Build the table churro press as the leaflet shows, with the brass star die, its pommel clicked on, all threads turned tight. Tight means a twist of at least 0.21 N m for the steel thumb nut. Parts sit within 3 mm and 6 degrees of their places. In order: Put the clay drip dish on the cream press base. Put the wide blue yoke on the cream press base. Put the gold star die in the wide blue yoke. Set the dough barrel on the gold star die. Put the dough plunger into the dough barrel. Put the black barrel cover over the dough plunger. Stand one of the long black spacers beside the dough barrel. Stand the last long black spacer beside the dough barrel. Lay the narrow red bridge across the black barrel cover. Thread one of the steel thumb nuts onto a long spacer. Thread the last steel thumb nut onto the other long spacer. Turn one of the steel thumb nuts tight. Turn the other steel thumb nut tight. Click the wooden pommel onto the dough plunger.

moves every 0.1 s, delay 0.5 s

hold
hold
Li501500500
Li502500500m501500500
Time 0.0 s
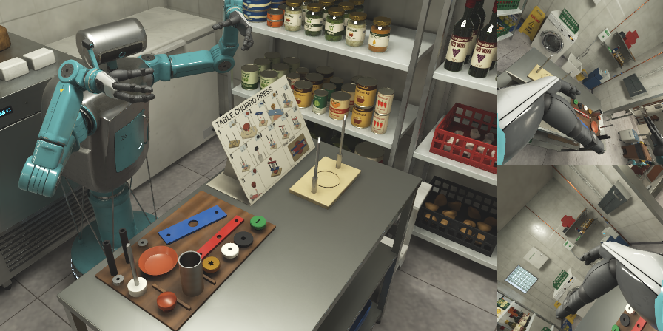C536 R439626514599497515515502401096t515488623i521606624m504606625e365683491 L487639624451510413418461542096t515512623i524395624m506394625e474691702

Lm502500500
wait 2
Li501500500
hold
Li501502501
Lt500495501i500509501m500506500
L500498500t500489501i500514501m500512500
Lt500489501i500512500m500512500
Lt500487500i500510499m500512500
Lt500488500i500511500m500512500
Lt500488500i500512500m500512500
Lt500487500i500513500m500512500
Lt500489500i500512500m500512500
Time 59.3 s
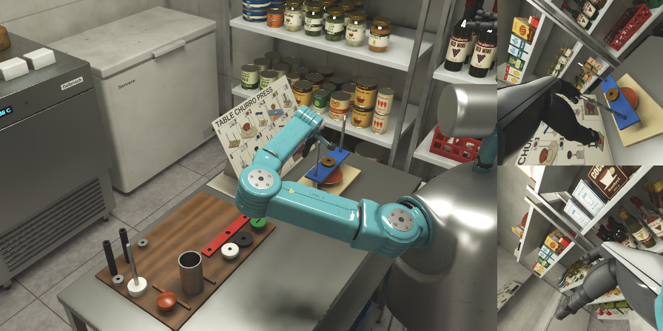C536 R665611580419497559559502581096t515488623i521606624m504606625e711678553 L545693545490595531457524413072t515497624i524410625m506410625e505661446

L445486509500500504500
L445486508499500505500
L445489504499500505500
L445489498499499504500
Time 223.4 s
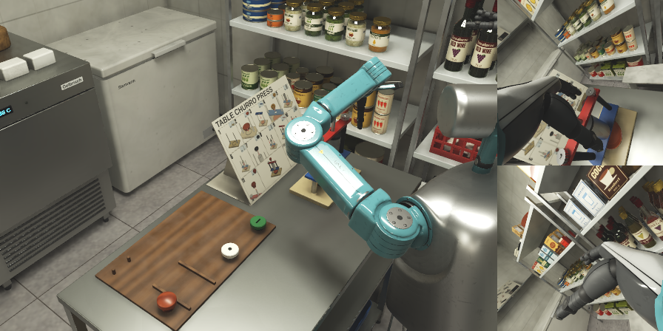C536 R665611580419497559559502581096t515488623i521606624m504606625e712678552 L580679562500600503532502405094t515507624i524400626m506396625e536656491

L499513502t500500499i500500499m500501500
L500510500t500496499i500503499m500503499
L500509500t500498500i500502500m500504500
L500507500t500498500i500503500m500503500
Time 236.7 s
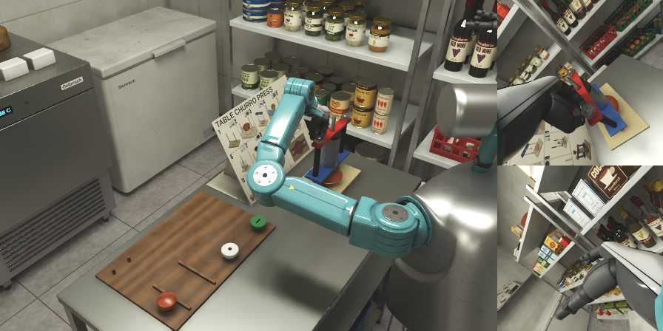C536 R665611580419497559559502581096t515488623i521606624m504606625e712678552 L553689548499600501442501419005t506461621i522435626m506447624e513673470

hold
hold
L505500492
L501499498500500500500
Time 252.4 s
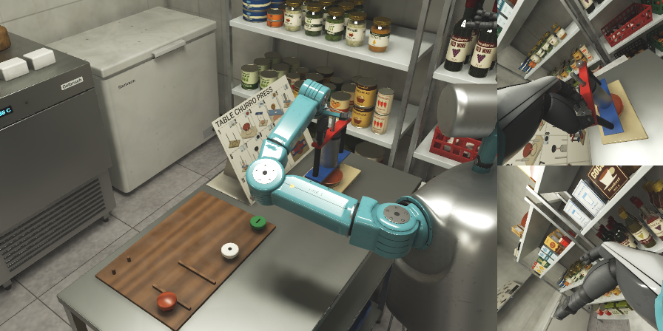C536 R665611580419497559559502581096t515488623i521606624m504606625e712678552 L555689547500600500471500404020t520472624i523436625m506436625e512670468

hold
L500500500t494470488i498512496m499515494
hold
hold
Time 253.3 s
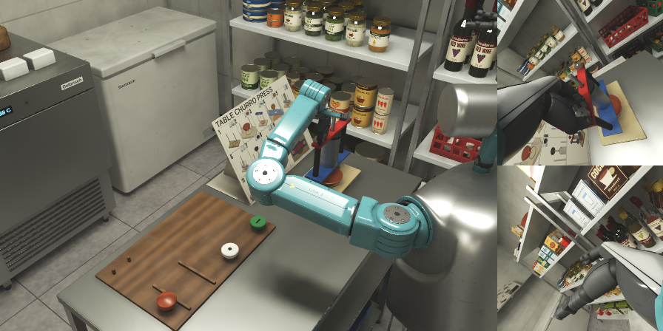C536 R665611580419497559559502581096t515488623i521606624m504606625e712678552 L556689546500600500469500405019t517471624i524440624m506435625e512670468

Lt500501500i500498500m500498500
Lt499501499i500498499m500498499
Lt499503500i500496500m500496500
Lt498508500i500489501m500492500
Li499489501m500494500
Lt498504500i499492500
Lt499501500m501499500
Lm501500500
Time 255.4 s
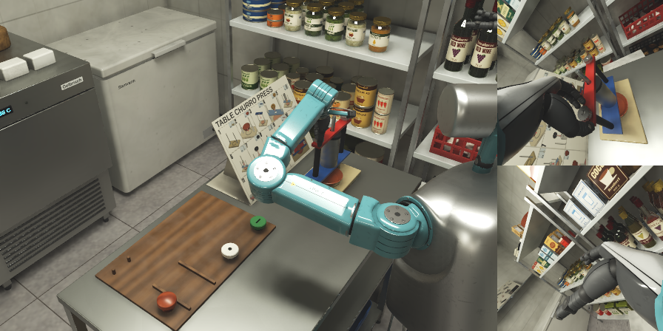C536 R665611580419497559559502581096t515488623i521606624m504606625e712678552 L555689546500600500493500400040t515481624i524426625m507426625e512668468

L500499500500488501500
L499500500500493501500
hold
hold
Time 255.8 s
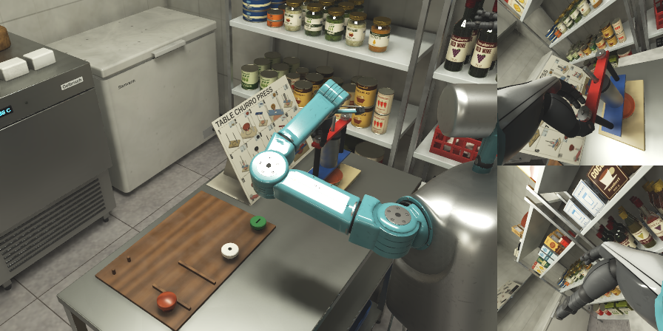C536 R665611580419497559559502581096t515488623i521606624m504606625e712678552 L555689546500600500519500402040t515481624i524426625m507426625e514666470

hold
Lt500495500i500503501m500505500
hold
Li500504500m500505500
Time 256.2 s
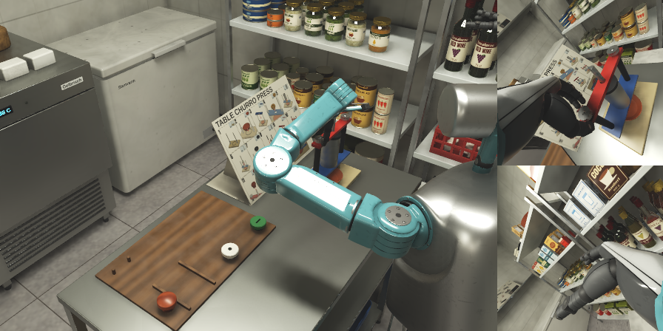C536 R665611580419497559559502581096t515488623i521606624m504606625e712678552 L555689546500600500536500407040t515481624i524426625m507426625e516665473

Lt500496500i500506500m500505500
Lt500496500i500506500m500505500
Li500505500m500505500
Lt500501500i500506500m500506500
Lt500496499i500503499m500503499
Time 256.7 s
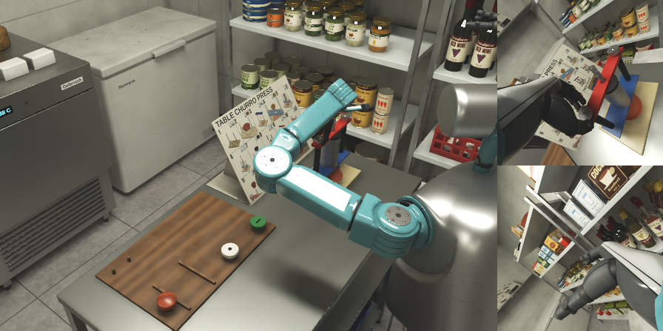C536 R665611580419497559559502581096t515488623i521606624m504606625e712678552 L555689546500600500536500407033t515477624i524428626m507430625e516665473

Lt501483495i499508497m499508496
L501500499t503471490i498513495m499512494
L501500499500502500500t503468488i498515495m499514493e498497496
L501500500500507500500
L501500500500511500500i497516495m499514494
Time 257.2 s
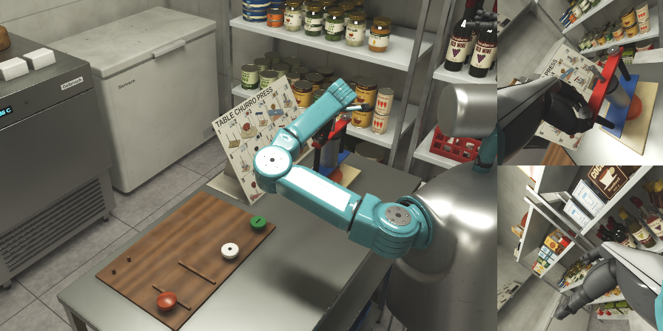C536 R665611580419497559559502581096t515488623i521606624m504606625e712678552 L555689547500600500536500407025t515475624i524435626m507435626e516665473

L501500500500512500500
L501500500500512499500m500514494
L501500500500511499500
L501500500500510500500t499471488
L502500500500509500500
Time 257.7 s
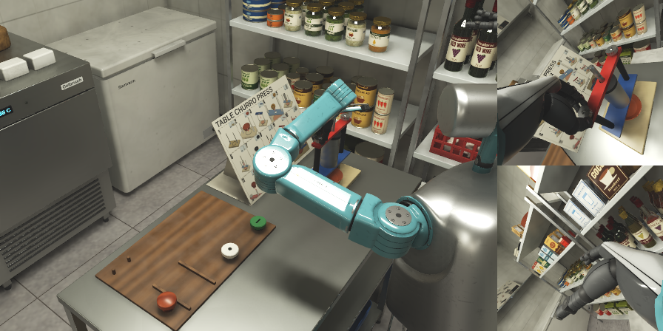C536 R665611580419497559559502581096t515488623i521606624m504606625e712678552 L555689546499600500532500405021t516472624i524435625m506436625e515664472

L502500500500508500500t496471489
L502500500500508500500
L503500500500507500500
L503500500500505500500
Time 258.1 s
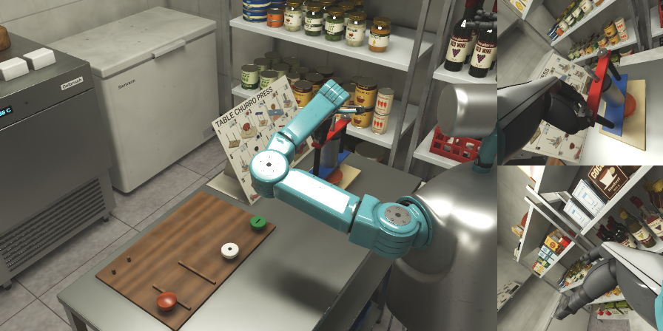C536 R665611580419497559559502581096t515488623i521606624m504606625e712678552 L555689546500600500517500401021t519471624i523434625m505437625e514666470

Lt498471489i498518494m500511495
L504500500500503500500
L504500500500503500500
L504500500500503500500
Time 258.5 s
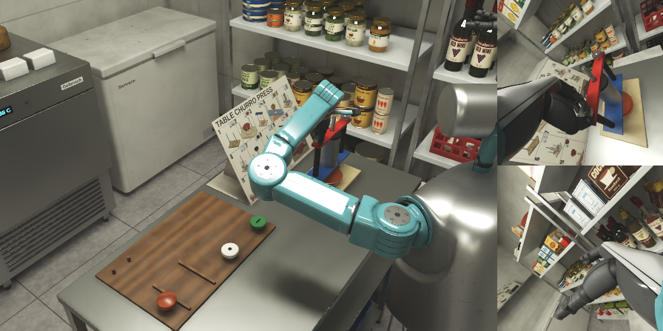C536 R665611580419497559559502581096t515488623i521606624m504606625e712678552 L554689546500600500506500400020t517471624i523434626m506438624e513667468

L504500500500503500500
L504500500500503499500
L504500500499504499500
hold
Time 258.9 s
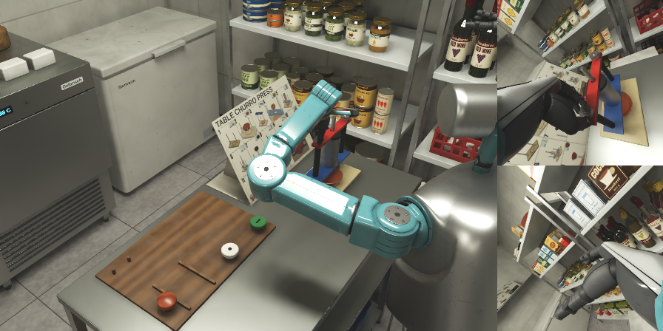C536 R665611580419497559559502581096t515488623i521606624m504606625e712678552 L554689546500600501501501400020t517471624i523434626m506439624e512667468

L504500500500503500500
L504500500500503500500t497471489m500510496
L504500500500503500500
hold
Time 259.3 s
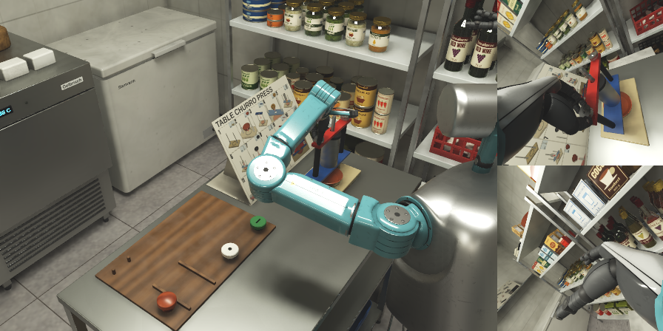C536 R665611580419497559559502581096t515488623i521606624m504606625e712678552 L554689546500600501499501400020t516471624i523434626m505439624e512668468

hold
L504499499t498485496i500510498m500505498
Lt501500500i500501500m501500500
Lt500501500i500499500m500499500
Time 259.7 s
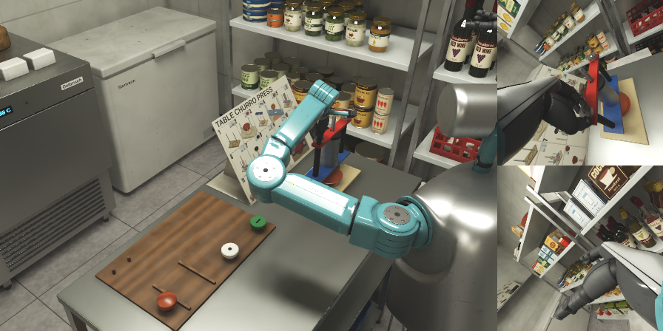C536 R665611580419497559559502581096t515488623i521606624m504606625e712678552 L554689546500600500496500400020t516471624i522434626m505439624e512668468

L504500500t500502500i500499500m500499500
Li500498499m500499499
Lt501502499i500497499m500498499
Lt500508500i500492500m500490500
L500499499t500513500i500488500m501482500
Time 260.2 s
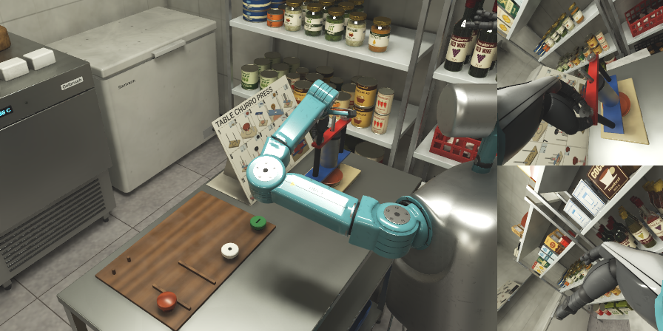C536 R665611580419497559559502581096t515488623i521606624m504606625e712678552 L554689546500600501495501400023t516473624i523433626m505438625e512668468

L498492499t499516500i501484500m501478499
L495484499m501486500
L488483495500500501500t500507500
L480487489501500502500i500498500
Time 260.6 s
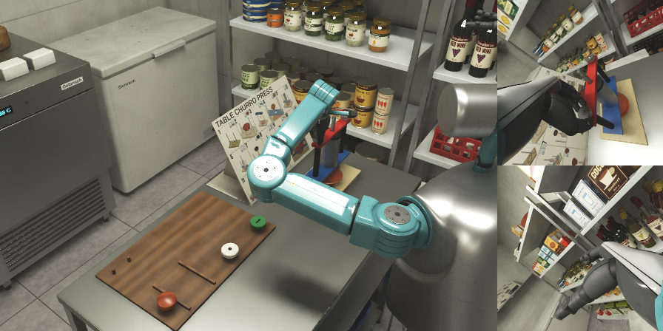C536 R665611580419497559559502581096t515488623i521606624m504606625e712678552 L555689546500600500494500400028t516475624i523430625m505434625e512668468

L468493480505501505500m500501500
L459498473509501507500e482506453
L455503468512502507500
L456506466513502507500
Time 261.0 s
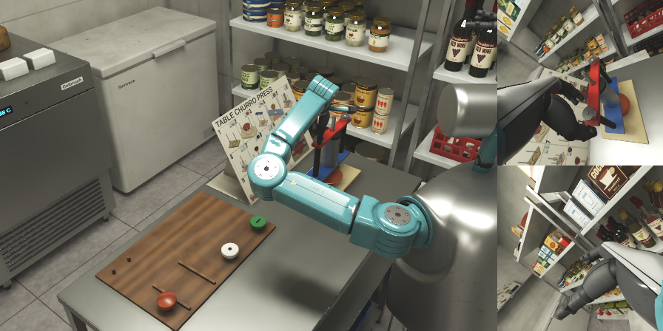C536 R665611580419497559559502581096t515488623i521606624m504606625e712678552 L554685546500600500494500400062t515491624i523414625m506413625e513667468

L457509464511503508500
L458511463508503507500
L460512463503503505500
L461513462499502504500
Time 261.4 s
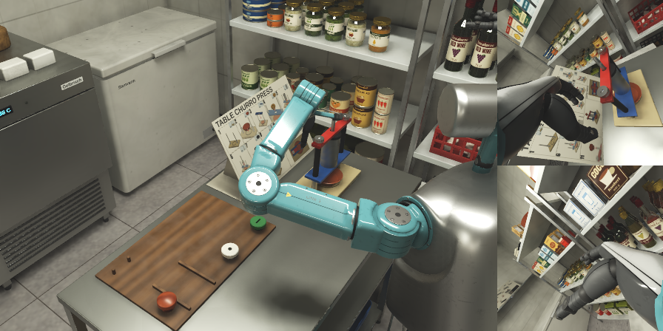C536 R665611580419497559559502581096t515488623i521606624m504606625e712678552 L539682538493599510492509401064t515493624i523413625m506414625e507667456

L463514461496502504500
L465514460495502504500
L466515459495503503500
L467517459495503503500
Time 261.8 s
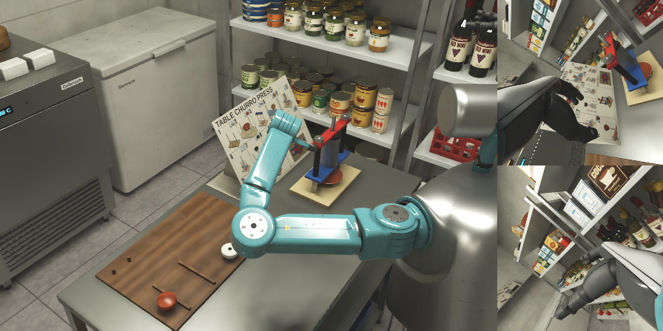C536 R665611580419497559559502581096t515488623i521606624m504606625e712678552 L520686523484595525487523404064t515493624i523413625m506414625e503673428

L468517458495502503500
L469518458495502503500e516499471
L469518457495502503500e515500476
L470518457496503503500e515501478
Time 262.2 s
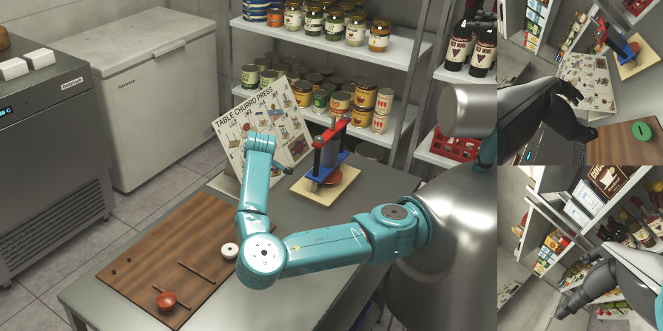C536 R665611580419497559559502581096t515488623i521606624m504606625e712678552 L504692507479595522482518403064t515493624i523413625m506414625e506673408

L470519457495503503500
L470519457495502504500
L471519457495502504500
L471519456496503503500
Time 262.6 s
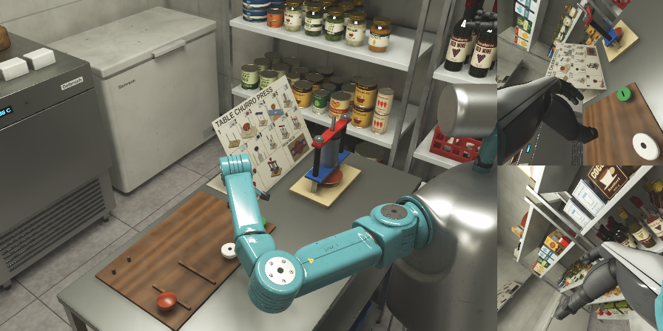C536 R665611580419497559559502581096t515488623i521606624m504606625e712678552 L490700489475596516478511403064t515493624i523413625m506414625e513672394

L470519456498503502500
L470518456499503501500
L470518456500502500500
L471519457500502500500
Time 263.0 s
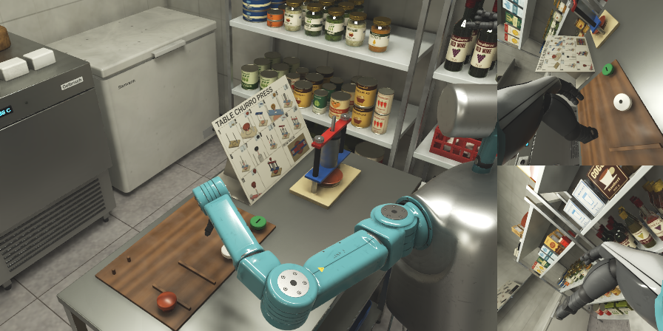C536 R665611580419497559559502581096t515488623i521606624m504606625e712678552 L476707471471595512474504404064t515493624i523413625m506414625e519672385

L472521460
L475522465
L483521475
L491517486
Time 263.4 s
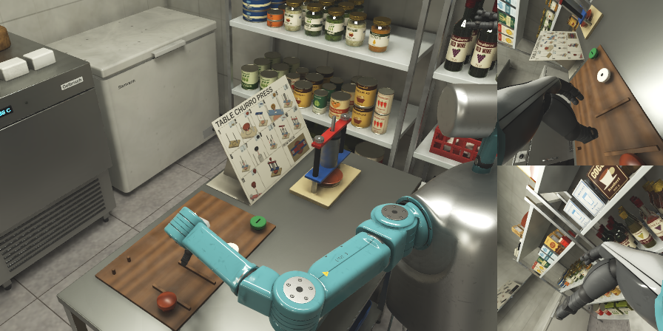C536 R665611580419497559559502581096t515488623i521606624m504606625e712678552 L463715453470595511469501405064t515493624i523413625m506414625e522673381

L496509494
hold
hold
hold
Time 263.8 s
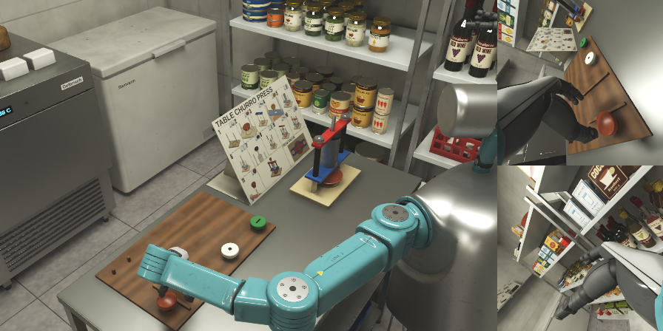C536 R665611580419497559559502581096t515488623i521606624m504606625e712678552 L451724437470595512468502405064t515493624i523413625m506414625e520675383

L501509501
L501518501
L500520501501499500500
L500517500
L500513500
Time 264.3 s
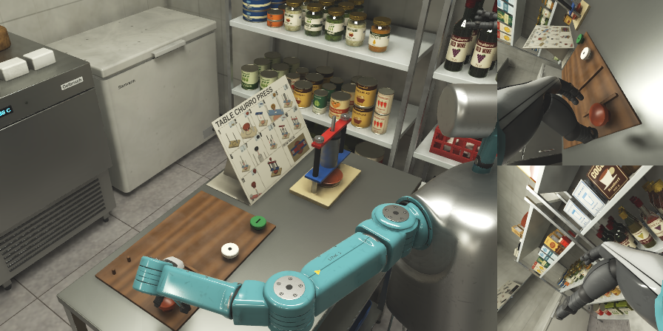C536 R665611580419497559559502581096t515488623i521606624m504606625e712678552 L450728435470595511468501405064t515493624i523413625m506414625e519676384

L500509500
L500505500
hold
hold
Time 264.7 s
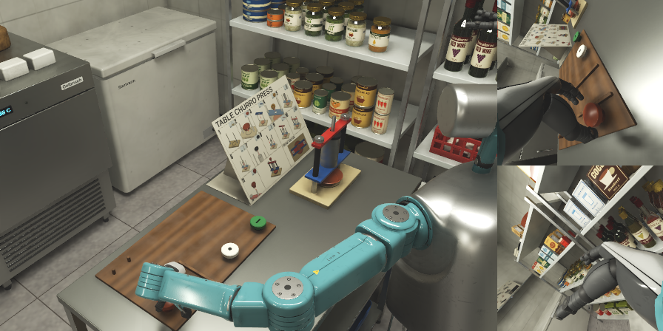C536 R665611580419497559559502581096t515488623i521606624m504606625e712678552 L450732435470595511468501405064t515493624i523413625m506414625e519677385

hold
Lt500494500i500505500m500505500
hold
Lt500494500i500505500m500505500
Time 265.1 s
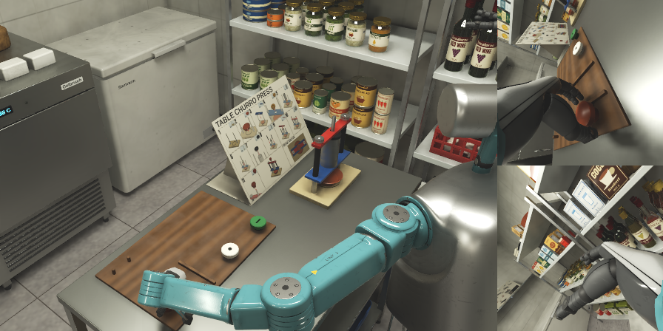C536 R665611580419497559559502581096t515488623i521606624m504606625e712678552 L450738435470595512469502405064t515493624i523413625m506414625e519678385

Lt500495500i500505500m500505500
Li500505500m500505500
Lt499496500i500505500m500505500
Lt499496500i500505500m500505500
Li500505500m500504500
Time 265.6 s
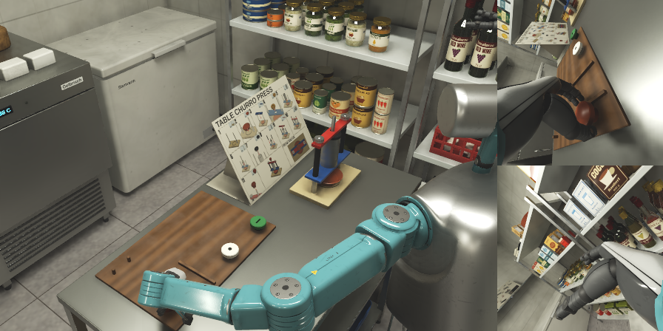C536 R665611580419497559559502581096t515488623i521606624m504606625e712678552 L450738435470595512469502405056t516488624i523418625m506418625e519678385

Lt500495500i500503500m500502500
Lt502479496i499509498m500509497
Lt504464490i499516496m500515495
Lt504460487i498519496m500518494
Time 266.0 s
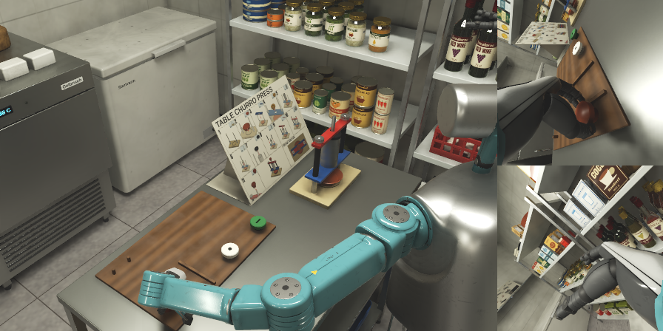C536 R665611580419497559559502581096t515488623i521606624m504606625e712678552 L450738435470595512469502405046t515484624i523423625m506423625e519678385

L500495501t504460486i498521495m499520493
L501487502
L506478507
L515471517500501500500e508496491
L523470527e509496490
